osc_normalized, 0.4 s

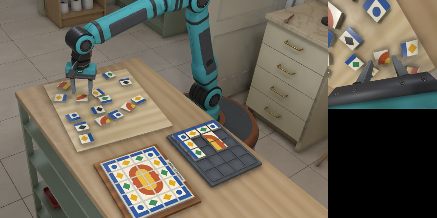R 779 -104 910, 0 0 -100, 72 -69 0, 53. Camera 1524 989 1824, -60 -53 -60, -71 70 9

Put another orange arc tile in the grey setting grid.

[-0.003, 0.005, -0.062, 0.000, 0.000, 0.000, 0.04]
